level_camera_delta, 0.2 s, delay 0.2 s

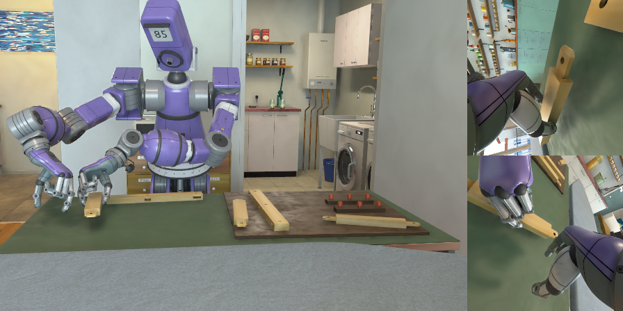R -458 316 1070, -14 96 -26, 98 10 -16, 38, tips 15 11 124, 15 84 126, 6 43 74, -10 40 66. L -382 331 1156, 18 66 -73, 97 -1 23, 21, tips 15 -20 124, 15 -67 125, 6 -44 63, -10 -42 56. Base. Camera 1243, 0 17 99, 100 -1 0

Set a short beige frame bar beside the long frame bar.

R500499500500500500501t500500500i500500500m500500500r500500500 L493534501500502501485t501482496i502517495m500500500r500501501 B500500500
